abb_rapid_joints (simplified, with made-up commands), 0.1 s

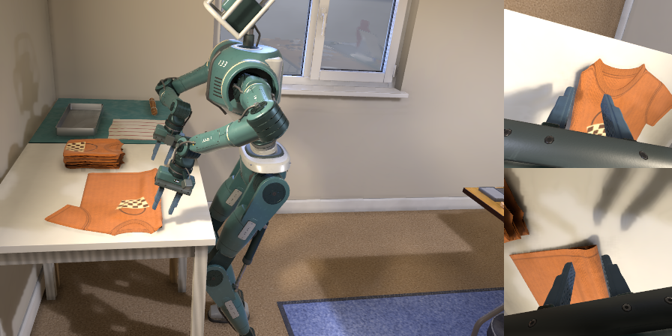R joints 59 25 -94 127 -144 97 9, 326 -43 845, 35 1 -94, -94 -1 -35, 40. L joints 14 93 -51 135 43 -51 -27, 314 347 845, 35 0 -94, 94 1 35, 40. Torso joints 410. Base. Camera 320 1622 1526, -19 -90 -39, -98 17 8
T_ROB_R: MoveAbsJ [58.6,25.1,-93.8,126.5,-143.6,96.7,8.8], v10, fine, tool0;
T_ROB_R: g_MoveTo 39.7;
T_ROB_L: MoveAbsJ [13.6,92.6,-51.4,135.5,42.6,-50.9,-27.2], v10, fine, tool0;
T_ROB_L: g_MoveTo 39.9;
Set_torso [409.9];
Set_base [0.0,0.0,0.0];

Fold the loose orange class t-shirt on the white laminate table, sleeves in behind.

T_ROB_R: MoveAbsJ [60.3,25.2,-89.8,123.6,-135.4,95.9,4.9], v200, fine, tool0;
T_ROB_R: g_MoveTo 44.7;
T_ROB_L: MoveAbsJ [16.9,89.3,-47.3,132.3,54.8,-57.8,-36.2], v200, fine, tool0;
T_ROB_L: g_MoveTo 44.9;
Set_base [0.0,-0.1,0.0];
